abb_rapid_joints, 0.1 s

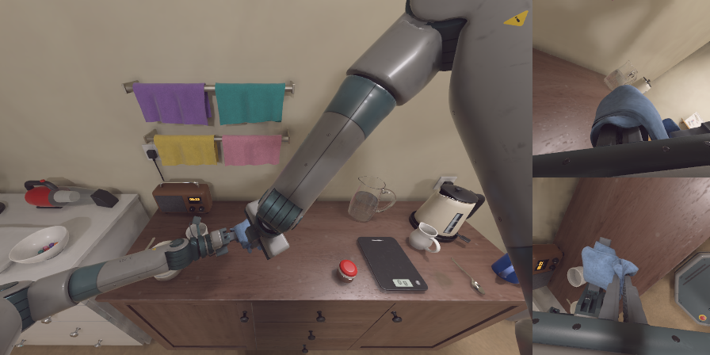R joints 132 0 -134 134 57 -34 -154, 468 39 335, 35 25 -90, -77 -47 -43, 7. L joints 42 51 -73 119 -15 -2 130, 559 30 287, 44 -89 -10, -41 -30 86, 5. Torso joints 751. Base. Head 0 35. Camera 143 2 801, 82 0 -58, 0 -100 0
T_ROB_R: MoveAbsJ [132.4,0.4,-134.2,133.7,57.3,-34.2,-154.5], vmax, fine, tool0;
T_ROB_R: g_MoveTo 7.0;
T_ROB_L: MoveAbsJ [42.4,50.6,-73.4,118.5,-15.2,-1.5,129.5], vmax, fine, tool0;
T_ROB_L: g_MoveTo 4.6;
Set_torso [751.1];
Set_base [0.0,0.0,0.0];
Set_head [0.0,34.9];

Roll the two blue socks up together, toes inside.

T_ROB_R: MoveAbsJ [131.5,0.1,-134.8,132.7,56.8,-33.9,-154.8], vmax, fine, tool0;
T_ROB_R: g_MoveTo 5.8;
T_ROB_L: MoveAbsJ [42.2,50.5,-72.9,118.2,-8.6,-0.7,135.0], vmax, fine, tool0;
Set_base [-0.1,0.1,0.0];
Set_head [-0.1,34.9];
